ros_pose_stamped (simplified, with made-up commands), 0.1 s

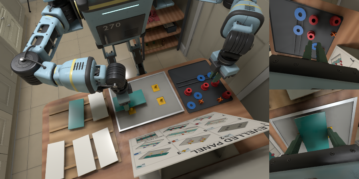R 484 -105 55, 0 2 -100, -100 1 0, 74. L 536 312 108, 1 -1 -100, 100 -1 1, 13. Base. Camera 811 -108 701, -50 9 -86, 30 95 -7
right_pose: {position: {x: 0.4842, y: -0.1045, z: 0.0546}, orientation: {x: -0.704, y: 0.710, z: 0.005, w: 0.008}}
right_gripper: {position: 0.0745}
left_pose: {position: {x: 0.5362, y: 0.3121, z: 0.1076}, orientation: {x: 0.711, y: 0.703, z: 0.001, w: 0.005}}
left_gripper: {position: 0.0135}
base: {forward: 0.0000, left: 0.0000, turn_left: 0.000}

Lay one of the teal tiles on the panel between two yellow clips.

right_pose: {position: {x: 0.4842, y: -0.1045, z: 0.0491}, orientation: {x: -0.704, y: 0.710, z: 0.005, w: 0.008}}
right_gripper: {position: 0.0645}
left_pose: {position: {x: 0.5361, y: 0.3121, z: 0.1076}, orientation: {x: 0.711, y: 0.703, z: 0.000, w: 0.005}}
base: {forward: -0.0001, left: -0.0001, turn_left: 0.000}
